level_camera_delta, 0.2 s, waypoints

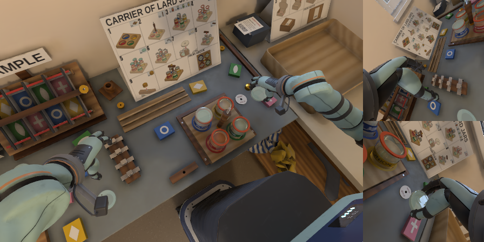R 320 569 377, 15 98 12, -61 0 80, 53, tips 13 7 105, 18 72 105, 3 73 105. L -160 444 100, -1 100 0, -8 0 -100, 68, tips 13 1 105, 18 -80 105, 4 -80 106. Base. Camera 656, 5 91 41, 100 -6 0

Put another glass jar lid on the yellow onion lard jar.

R440480480490471505484t500512499i499493500m500495499 L499500499500500500499t500500500i500500500m500500500 B501500500
